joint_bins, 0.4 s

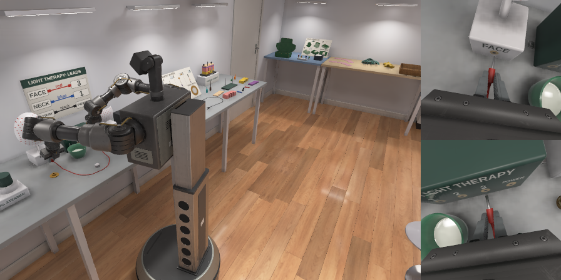R joints 98 4 -126 76 -56 -10 -3, 672 -119 47, 42 -10 -90, -22 -98 0, 13. L joints 94 15 -123 74 -37 -15 -42, 729 138 47, 56 -12 -82, -22 -98 0, 13. Torso joints 745. Base. Camera -594 980 909, 31 -81 -49, -93 -36 1

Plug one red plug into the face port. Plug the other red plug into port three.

128 129 130 128 126 128 127 0 128 129 131 127 126 128 126 1 124 128 128 128
